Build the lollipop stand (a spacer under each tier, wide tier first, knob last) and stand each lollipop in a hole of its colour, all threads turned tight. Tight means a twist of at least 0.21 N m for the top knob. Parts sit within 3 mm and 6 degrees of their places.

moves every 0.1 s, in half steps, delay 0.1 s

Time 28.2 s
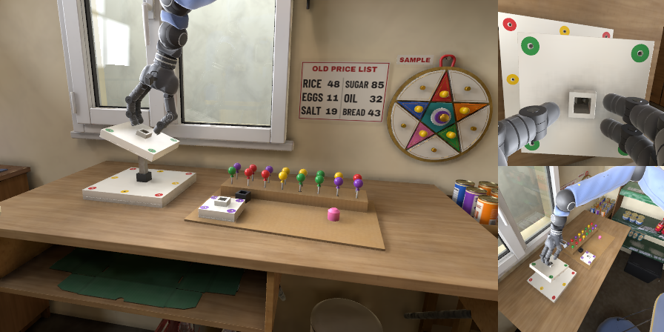C516 R425534486465593511409463519046t500465676i515533678m485533678e534431406

hold
R498498496
hold
R495498496
hold
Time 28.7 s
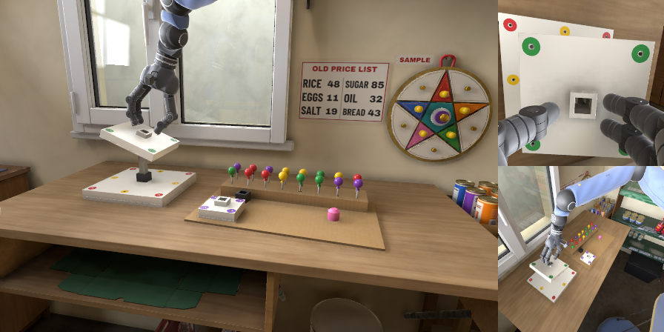C516 R425534486465593511409463519046t500465676i515533678m485533678e534431405

hold
R499498498
hold
R496504500
R489514501
R485520501
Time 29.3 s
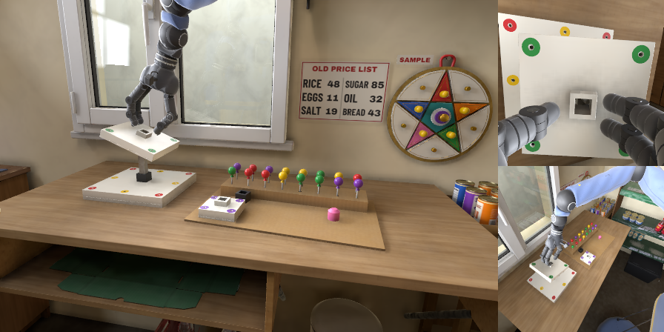C516 R425535486465593511409463519046t500465676i515533678m485533678e534431406

R488518502
R494510501
R496504497
hold
hold
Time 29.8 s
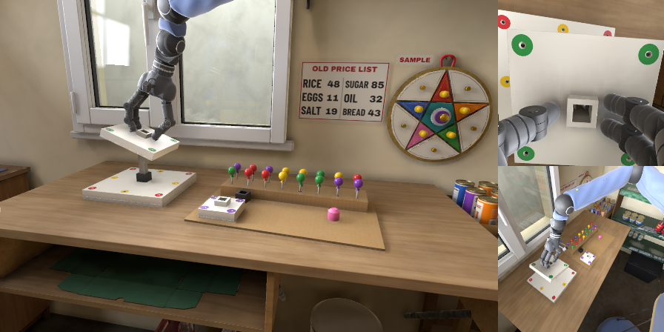C516 R423539487465593511409463519046t500465676i515533678m485533678e533434408

R497498499t500508500i500492500m500492500
Rt500511500i500489500m500489500
Rt500501500i500499500m500499500
Rt500507498i500494498m500494498
Rt500513495i500489496m500489496
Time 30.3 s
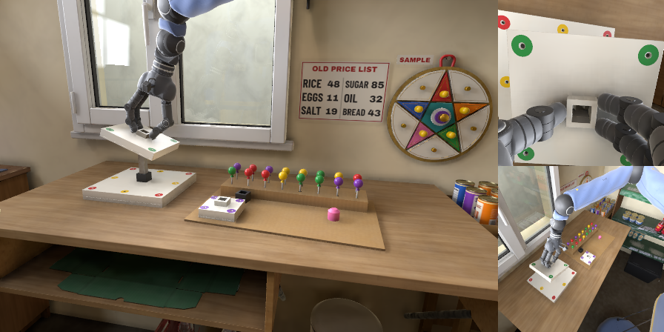C516 R423539487465593511409463519032t500472676i515527678m485527678e533434408

Rt500521493i500483495m500483495
hold
Ri500484496m500484496
Rm500484495
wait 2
R495496498499500494500
R493496499497500486500
